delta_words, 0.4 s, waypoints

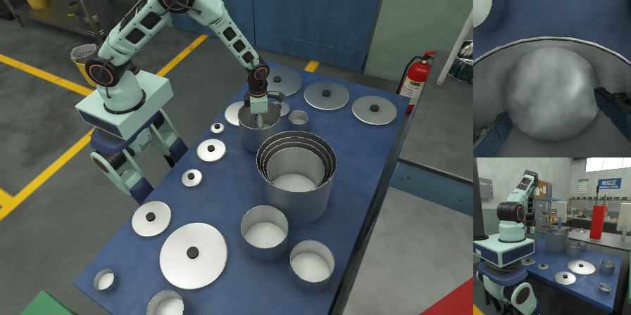R 12 892 880, 0 100 0, 4 0 -100, 114. Base. Camera 971, -7 77 64, 100 9 0

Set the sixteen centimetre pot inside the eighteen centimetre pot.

R right 6 up 49 near 15 cw 1 open 5
